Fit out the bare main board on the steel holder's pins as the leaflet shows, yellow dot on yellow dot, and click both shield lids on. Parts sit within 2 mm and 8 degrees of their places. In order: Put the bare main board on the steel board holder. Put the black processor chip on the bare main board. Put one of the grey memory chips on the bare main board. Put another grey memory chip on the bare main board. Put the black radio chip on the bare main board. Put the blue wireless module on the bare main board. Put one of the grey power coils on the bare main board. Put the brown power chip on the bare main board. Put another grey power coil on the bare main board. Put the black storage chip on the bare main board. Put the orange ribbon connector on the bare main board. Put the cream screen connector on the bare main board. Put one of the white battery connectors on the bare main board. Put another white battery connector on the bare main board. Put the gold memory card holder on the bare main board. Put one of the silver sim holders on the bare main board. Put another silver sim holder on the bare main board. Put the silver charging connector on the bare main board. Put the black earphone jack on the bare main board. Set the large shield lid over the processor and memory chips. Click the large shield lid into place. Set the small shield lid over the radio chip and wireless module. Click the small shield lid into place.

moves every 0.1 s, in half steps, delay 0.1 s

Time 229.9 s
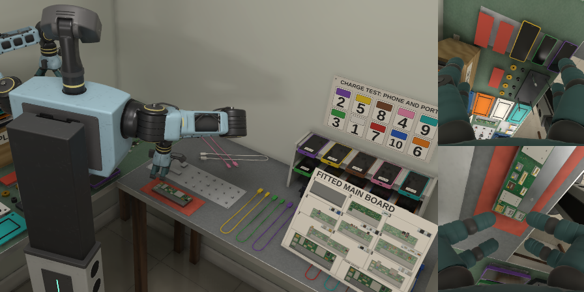C532 R461764610491600501493500400030t519477609i519523609m481524609r481477609e523677572 L349698661500600500597500475112t519566631i519434631m481434631r481566631e293655611

R506482488500454500500
R506484486500454500500
R506484486500454500500
R508486488500454500500
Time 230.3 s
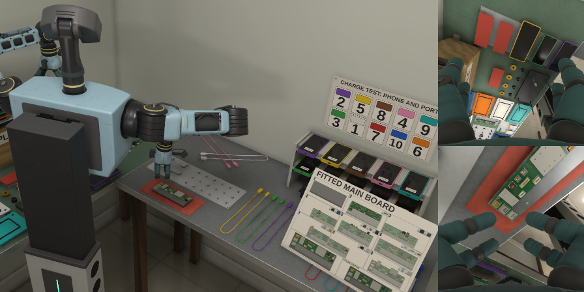C532 R462762609492600498520500402029t519477609i519523609m481523609r481477609e524675571 L349698661500600500597500475112t519566631i519434631m481434631r481566631e293655611

R508486488500454500500e504482498
R508488488500454500500
R508490488500456500500
R508490488500456500500
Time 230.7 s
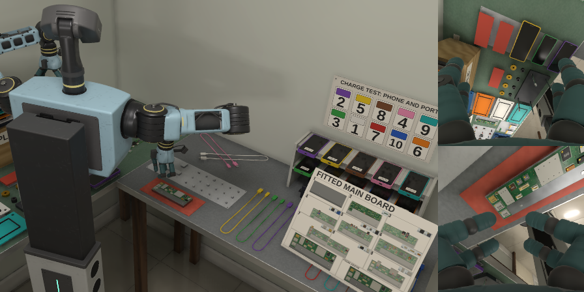C532 R463759607492600496546500411029t519477609i519523609m481523609r481477609e525672570 L349698661500600500597500475112t519566631i519434631m481434631r481566631e293655611

R510492488500454500500
R510494488500454500500
R508496490500454500500
R508496492500458500500
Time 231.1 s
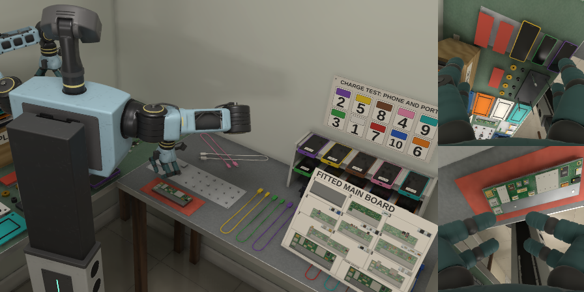C532 R465758605493600494568500426029t519477609i519523609m481523609r481477609e525671569 L349698661500600500597500475112t519566631i519434631m481434631r481566631e293655611

R506498492500464500500
R506500494500472500500
R504500494500480500500
R504500496500486500500
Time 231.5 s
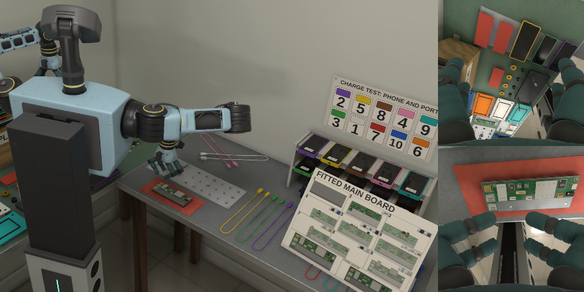C532 R465758605494600493580500440029t519477609i519523609m481523609r481477609e526671569 L349698661500600500597500475112t519566631i519434631m481434631r481566631e293655611

hold
hold
hold
hold
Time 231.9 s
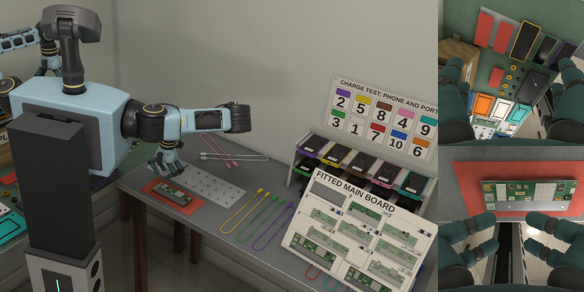C532 R466758604495600493582500443029t519477609i519523609m481523609r481477609e526671569 L349698661500600500597500475112t519566631i519434631m481434631r481566631e293655611

hold
hold
hold
hold
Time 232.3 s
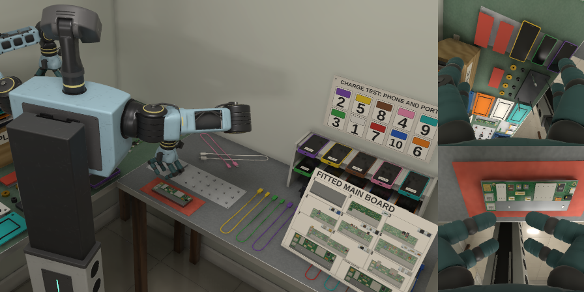C532 R466758604495600493582500443029t519477609i519523609m481523609r481477609e526671569 L349698661500600500597500475112t519566631i519434631m481434631r481566631e293655611

hold
hold
hold
hold
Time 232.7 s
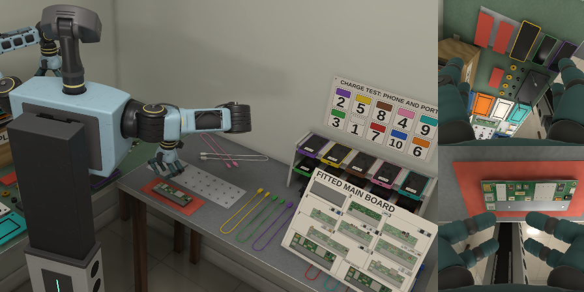C532 R466758604495600493582500443029t519477609i519523609m481523609r481477609e526671569 L349698661500600500597500475112t519566631i519434631m481434631r481566631e293655611

done
